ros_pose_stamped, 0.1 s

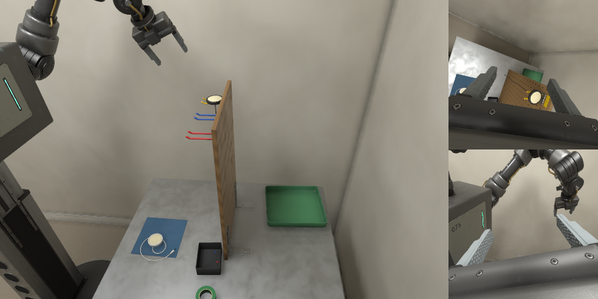R 335 -137 1495, -15 98 -12, 89 18 41, 110. L 544 305 1372, 28 41 -87, 91 16 38, 88. Base. Camera 895 -559 1648, -18 79 -58, 98 18 -6
right_pose: {position: {x: 0.3353, y: -0.1369, z: 1.4949}, orientation: {x: -0.358, y: -0.658, z: -0.528, w: 0.400}}
right_gripper: {position: 0.1100}
left_pose: {position: {x: 0.5445, y: 0.3053, z: 1.3715}, orientation: {x: -0.594, y: -0.762, z: -0.258, w: 0.014}}
left_gripper: {position: 0.0880}
base: {forward: 0.0000, left: 0.0000, turn_left: 0.000}

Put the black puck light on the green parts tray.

right_pose: {position: {x: 0.3347, y: -0.1370, z: 1.4952}, orientation: {x: -0.358, y: -0.658, z: -0.529, w: 0.400}}
left_pose: {position: {x: 0.5514, y: 0.2965, z: 1.3661}, orientation: {x: -0.652, y: -0.703, z: -0.283, w: 0.016}}
